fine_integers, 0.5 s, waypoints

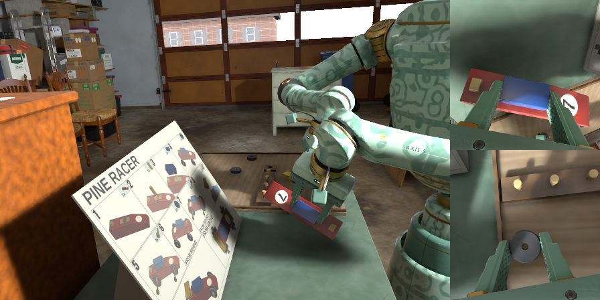R 456 -135 819, 38 -18 -91, -43 -90 0, 37. L 548 40 826, -1 -47 -88, 54 -74 39, 54. Base. Camera 939 604 1175, -34 -89 -30, -93 37 -6
45554,-13498,81933,29073,-6581,6456,3666,54776,4041,82552,25550,7540,-1977,5423,0,0,0

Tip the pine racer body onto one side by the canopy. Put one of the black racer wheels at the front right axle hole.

49991,-10536,82661,30187,-3116,6760,0,53874,3544,81028,23251,11073,-5136,4425,11,1,2
